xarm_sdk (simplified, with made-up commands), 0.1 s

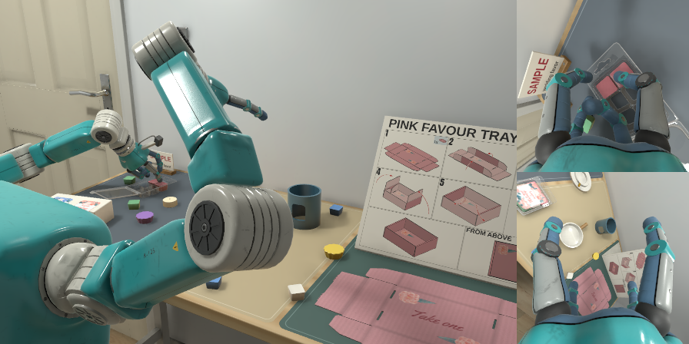R 337 -305 310, 73 13 -67, 42 -86 28, 126, tips 0 -73 123, 72 0 123, 0 72 123, -72 0 123. L 590 171 35, 58 -7 -81, -13 -99 -1, 43, tips 0 28 123, 28 0 123, 0 -28 123, 17 0 79. Base. Camera -323 -848 540, 76 54 -35, 57 -82 -2
right.set_servo_cartesian([337.5, -305.3, 310.5, 157.2, -43.3, 42.0])
right.set_gripper_position(850)
right.move_thumb(0.0, -72.5, 123.2)
right.move_index(72.4, 0.0, 123.3)
right.move_middle(0.0, 72.4, 123.3)
right.move_ring(-72.4, 0.0, 123.3)
left.set_servo_cartesian([589.8, 170.9, 35.1, -179.3, -35.8, -8.0])
left.set_gripper_position(290)
left.move_thumb(0.0, 28.4, 123.0)
left.move_index(28.0, 0.0, 122.9)
left.move_middle(0.0, -28.1, 123.1)
left.move_ring(17.2, 0.0, 79.3)
base.move(0.0, 0.0, 0.0)

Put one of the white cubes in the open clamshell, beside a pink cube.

left.set_servo_cartesian([590.1, 171.7, 45.6, -179.8, -36.1, -7.2])
left.move_thumb(0.0, 27.9, 122.8)
left.move_index(27.7, 0.0, 122.9)
left.move_middle(0.0, -28.8, 122.9)
left.move_ring(17.2, 0.0, 79.1)
